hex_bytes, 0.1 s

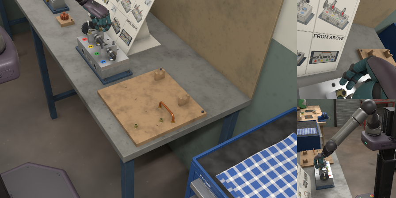R -181 854 1353, 0 100 0, 97 0 -23, 20, tips 15 29 125, 24 65 126, 6 64 125, -10 40 66, -21 40 59. Base. Camera 971, 2 69 73, 100 -3 0

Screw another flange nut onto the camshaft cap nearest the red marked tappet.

8008008007FC7F6555CB9800800800800800800800800800800800800800800800800800800
